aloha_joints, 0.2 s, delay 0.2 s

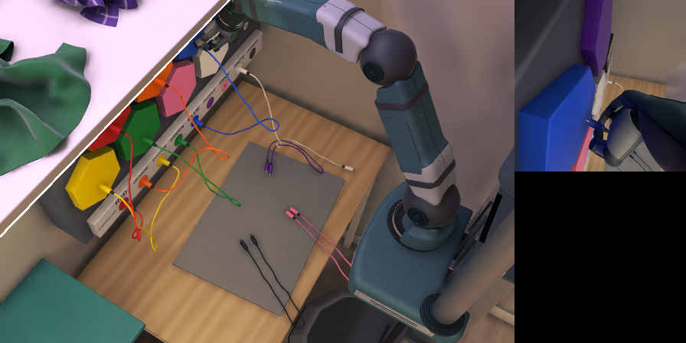R joints 10 26 78 53 106, 702 -89 570, 56 49 -67, -11 -76 -64, 0, tips 18 36 106, 19 57 107, 6 46 63. Torso joints 836. Base. Camera 95 682 1493, 27 -48 -83, -86 -51 1
[0.181, 0.458, 1.358, 0.933, 1.849, 0.00, 0.018, 0.036, 0.106, 0.019, 0.057, 0.107, 0.006, 0.046, 0.063, 0.836, 0.000, 0.000, 0.000]

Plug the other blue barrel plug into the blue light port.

[0.183, 0.471, 1.334, 0.944, 1.847, 0.00, 0.021, 0.055, 0.094, 0.022, 0.040, 0.096, 0.006, 0.046, 0.063, 0.836, 0.000, 0.000, 0.000]
